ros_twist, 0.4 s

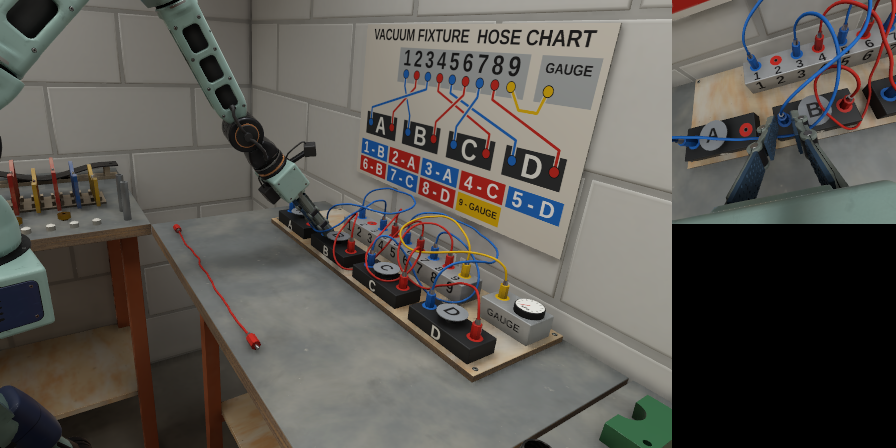R 645 -7 916, 63 -13 -77, -20 -98 0, 24. Base. Camera -4 -705 1287, 66 66 -36, 72 -69 6

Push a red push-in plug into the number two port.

twist: {linear: {x: -0.044, y: 0.010, z: 0.064}, angular: {x: -0.05, y: 0.03, z: 0.02}}
gripper: {position: 0.024}
cmd_vel: {linear: {x: 0.000, y: 0.000}, angular: {z: 0.000}}
